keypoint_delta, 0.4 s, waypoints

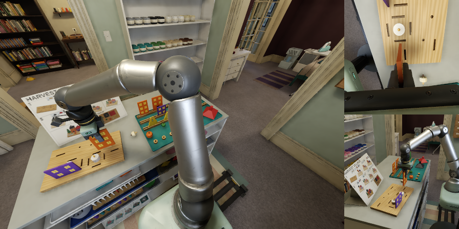R -327 443 305, 0 100 0, -43 0 90, 5. Base. Head -29 44. Camera 600, 0 69 72, 100 0 0

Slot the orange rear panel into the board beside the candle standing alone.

R453524436496501504501500495 B500500500
